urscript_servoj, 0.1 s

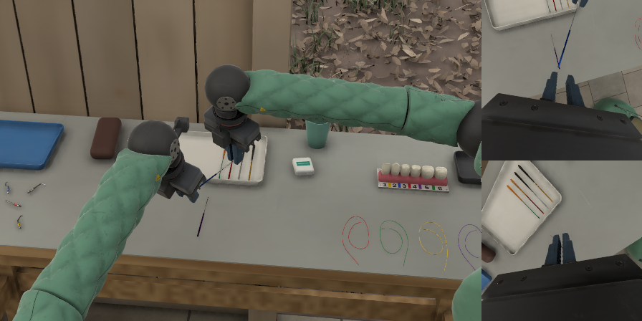R joints 82 55 -75 95 -110 101 126, 851 -433 141, 12 -24 -96, -99 -3 -12, 6. L joints 80 8 -75 82 -99 72 -13, 835 -269 150, 12 -49 -87, -99 -12 -7, 18. Torso joints 572. Camera 27 538 1069, 51 -62 -59, -77 -64 0
servoj([1.4252, 0.9565, -1.3133, 1.6617, -1.9246, 1.7670, 2.1948]) # right
rq_move(242) # right
servoj([1.4027, 0.1472, -1.3045, 1.4291, -1.7337, 1.2548, -0.2325]) # left
rq_move(212) # left
set_torso([0.572])

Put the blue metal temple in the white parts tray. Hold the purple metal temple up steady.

servoj([1.4243, 0.9306, -1.3290, 1.5274, -1.9453, 1.7051, 1.9546]) # right
rq_move(255) # right
servoj([1.3947, 0.0870, -1.3485, 1.3568, -1.7989, 1.2467, -0.0798]) # left
